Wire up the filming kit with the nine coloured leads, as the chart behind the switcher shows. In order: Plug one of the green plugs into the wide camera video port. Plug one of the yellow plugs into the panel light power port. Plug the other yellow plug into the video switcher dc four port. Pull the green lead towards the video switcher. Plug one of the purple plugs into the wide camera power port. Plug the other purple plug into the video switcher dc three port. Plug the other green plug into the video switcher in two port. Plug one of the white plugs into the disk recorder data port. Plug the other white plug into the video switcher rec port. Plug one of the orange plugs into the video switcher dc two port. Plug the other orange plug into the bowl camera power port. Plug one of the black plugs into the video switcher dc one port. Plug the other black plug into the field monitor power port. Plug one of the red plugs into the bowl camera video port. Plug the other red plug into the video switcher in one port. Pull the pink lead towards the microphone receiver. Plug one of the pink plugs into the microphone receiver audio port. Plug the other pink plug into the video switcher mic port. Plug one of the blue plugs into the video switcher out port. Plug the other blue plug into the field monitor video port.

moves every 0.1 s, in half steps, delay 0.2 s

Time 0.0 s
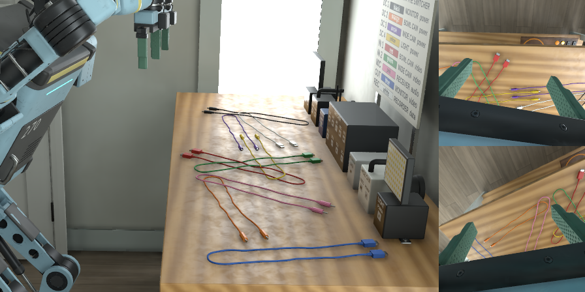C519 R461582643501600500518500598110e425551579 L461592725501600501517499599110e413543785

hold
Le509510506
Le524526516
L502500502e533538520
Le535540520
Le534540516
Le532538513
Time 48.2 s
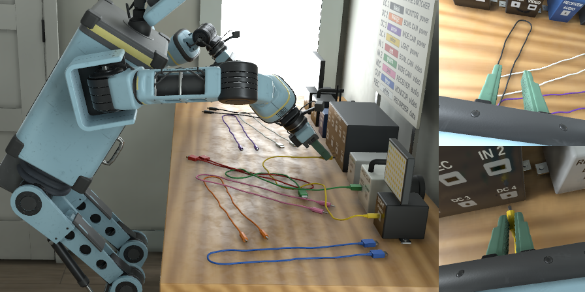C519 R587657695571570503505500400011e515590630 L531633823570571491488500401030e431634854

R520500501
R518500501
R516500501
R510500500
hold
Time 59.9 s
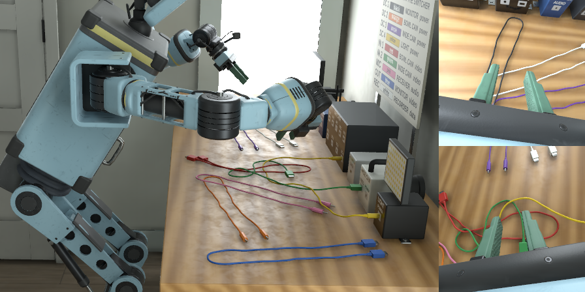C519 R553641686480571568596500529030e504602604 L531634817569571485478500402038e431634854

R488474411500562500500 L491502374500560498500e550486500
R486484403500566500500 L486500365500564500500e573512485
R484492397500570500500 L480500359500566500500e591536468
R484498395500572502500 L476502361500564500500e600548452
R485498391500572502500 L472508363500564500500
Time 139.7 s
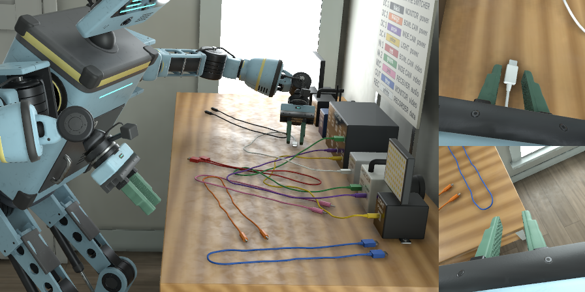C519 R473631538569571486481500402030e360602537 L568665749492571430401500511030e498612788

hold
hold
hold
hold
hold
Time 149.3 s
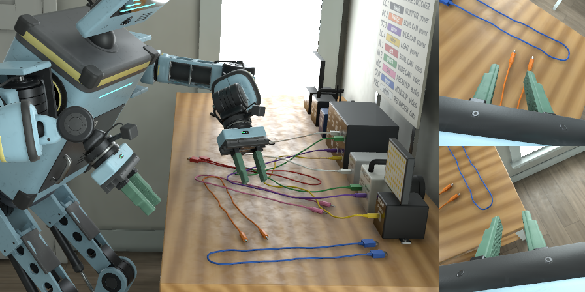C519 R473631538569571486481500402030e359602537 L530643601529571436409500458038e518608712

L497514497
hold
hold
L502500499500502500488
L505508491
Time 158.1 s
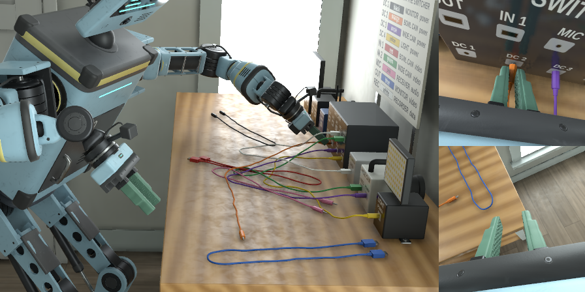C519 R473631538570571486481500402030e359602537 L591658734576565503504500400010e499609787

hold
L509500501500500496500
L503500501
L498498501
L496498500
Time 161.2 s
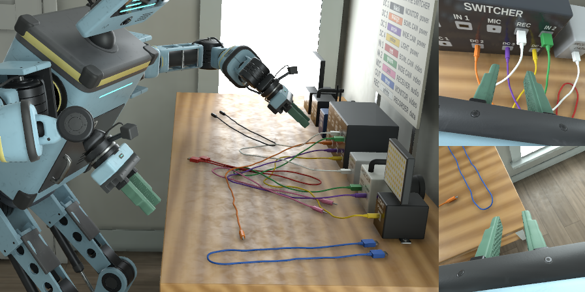C519 R473631538569571486481500402030e359602537 L572638714575565487483500401037e496604790

L441496373501540502500e540498450
L440500371501540504500e543500440
L439500374501540504500e541500436
L439498374501540502500e539498431
L439502374501540502500e537500425
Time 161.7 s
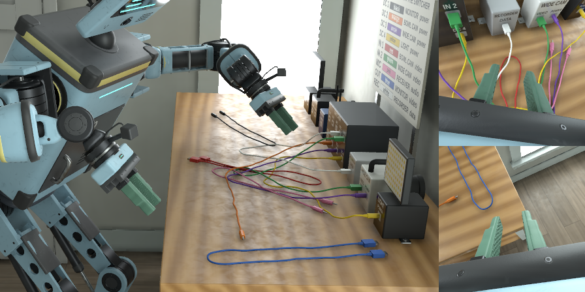C519 R473631538569571486481500402030e360602537 L557635680564567463450500413037e507603777

L439500374501540502500e534498418
L437502374501540502500e531498415
L438500376501540502500e525498406
L438498376501540502500e520498404
L438502376501538502500e514500400
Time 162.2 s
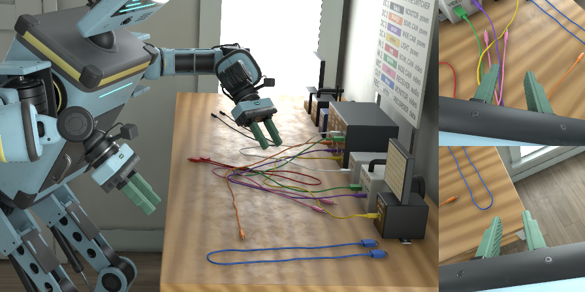C519 R473631538569571486481500402030e359602537 L540635642543569442420500440037e518602750

L438514381501538502500e508506400
L439520384501538502500e501510399
L445528395502534499500e495516405
L455532413502528499500e491518422
L466536436500522500500e490520444
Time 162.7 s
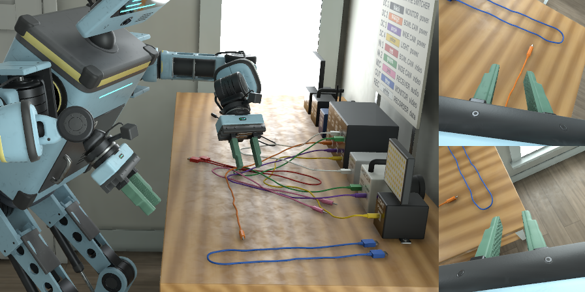C519 R473631538569571486481500402030e360602537 L525639610520571432404500472037e520604723

L476538456498516501500
L487534473500508500500
L493526488500504500500
L499514496
L500504500
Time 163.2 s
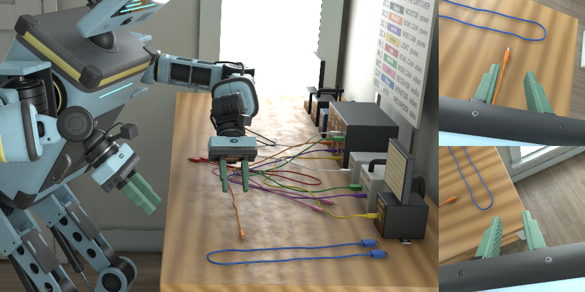C519 R473631538569571486481500402030e359602537 L519648599511571431401500484037e518609713

hold
L500500500
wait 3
L502500499
hold
hold
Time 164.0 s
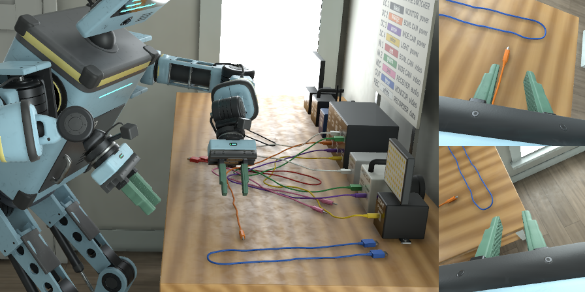C519 R473631538569571486481500402030e359602537 L519648599511571430401500484037e518609713

L499502498500500500488
L503508490
L507518480500502500500
L510530466500506500500
L515540455500506500500
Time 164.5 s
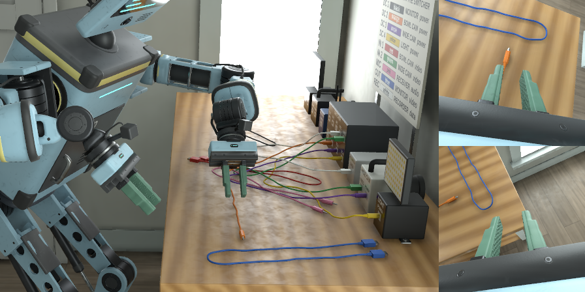C519 R473631538569571486481500402030e359602537 L520650597511571430401500485025e518609712

L514548454500504500500
L511552457498504501500
L508548467
L505540479500502500500
L502528488
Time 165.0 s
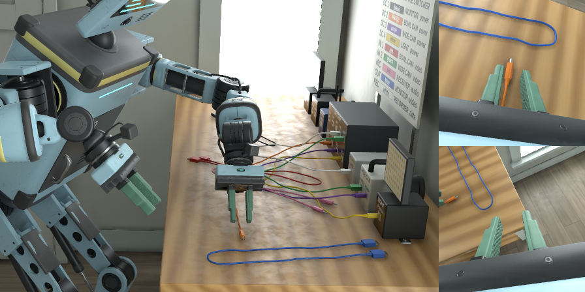C519 R473631538569571486481500402030e359602537 L523663586507571430401499490025e512618700

L502518495
hold
hold
hold
L500504500500500500475
hold
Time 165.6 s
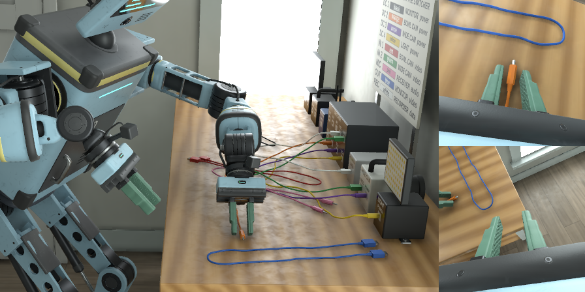C519 R473631538570571486481500402030e359602537 L524667584507571430400500490025e511620698

hold
L495504498
hold
hold
hold
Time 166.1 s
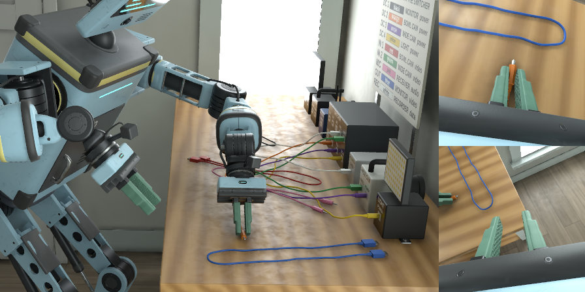C519 R473631538569571486481500402030e359602537 L524667584507571429401500490010e511620698

hold
L496488506
L496468512
L500442522
L500424532e522452534
L505408552500494500500
L511398571502490499500
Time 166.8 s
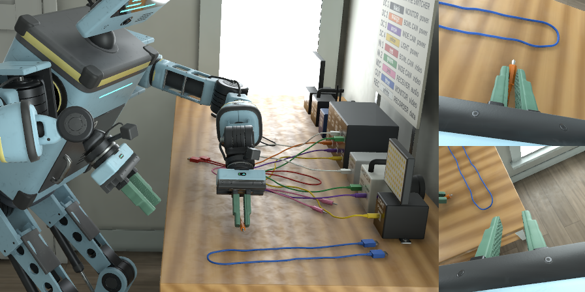C519 R473631538569571486481500402030e359602537 L524658587507571430401500490010e514614703

L516398584502486499500
L521404591501484502500
L522406594501484502500
L522406594502484499500e505444584
L523408596502482499500e499444584
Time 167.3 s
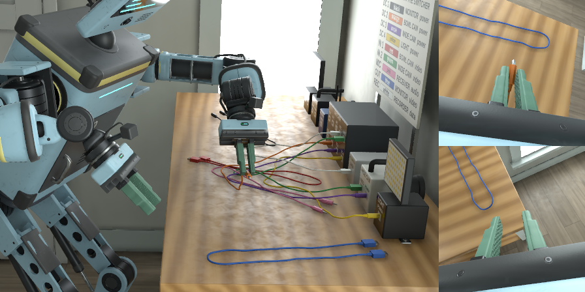C519 R473631538570571486481500402030e359602537 L527632608515571431402499478010e520599723

L525414600502480499500e495452586
L528440614500478500500e488470595
L531468626500476500500e482484611
L532488634501476502500e474498618
L531496632503476501500e467504612
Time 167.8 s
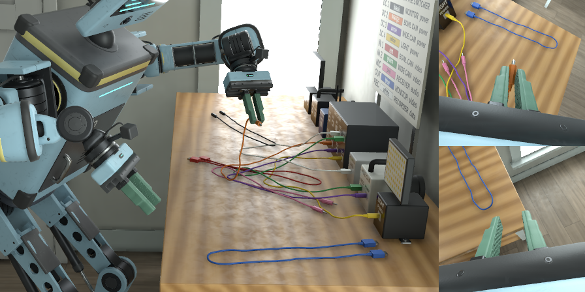C519 R473631538569571487481500402030e359602537 L533611636528570435408500461010e517589749

L531500632502474499500e459512613
L532500634502474499500e450512608
L532502636501474502500e442514603
L532500636500474500500e433512598
L532500634502476499500
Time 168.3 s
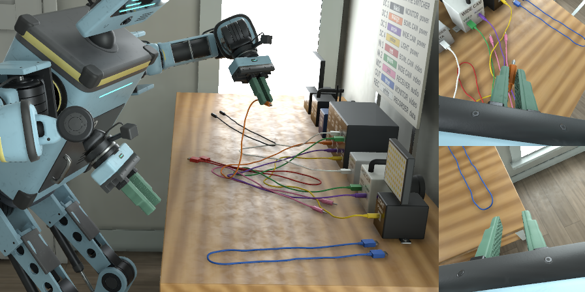C519 R473631538570571486481500402030e359602537 L540610671542571443419500441010e505591778

L531500632502476499500
L532500634502474499500
L530500635500474500500
L530500635501474502500
L529498633500476500500
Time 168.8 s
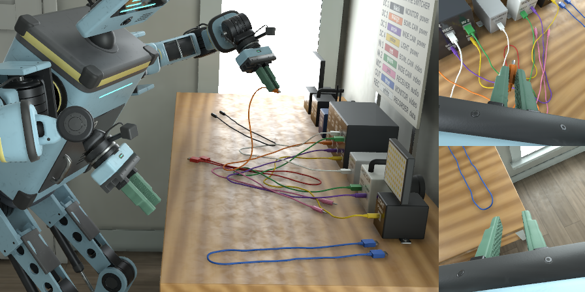C519 R473631538570571486481500402030e359602537 L546610704553570453433500426010e489596796

L530498635502474499500
L530498636502474499500
L530500635500474500500
L530500635500474500500e450512520
L530498636502474499500e459512516
